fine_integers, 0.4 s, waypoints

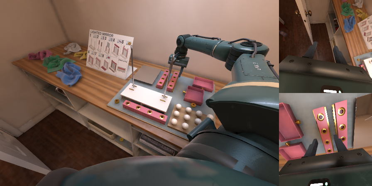R 462 -590 97, 0 1 -100, 88 48 1, 54. L 460 272 391, 70 6 -71, 9 -100 0, 54. Base. Head -35 44. Camera 97 -47 512, 59 -41 -70, -57 -82 0
46228,-58979,9740,-16019,-27019,-149,5375,46048,27182,39138,-28740,-1264,-11828,5415,0,0,0,-6110,7689

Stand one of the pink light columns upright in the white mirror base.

46272,-59176,4690,-15995,-27062,-146,5375,46046,27173,39131,-28740,-1262,-11831,5415,-4,8,2,-6105,7688
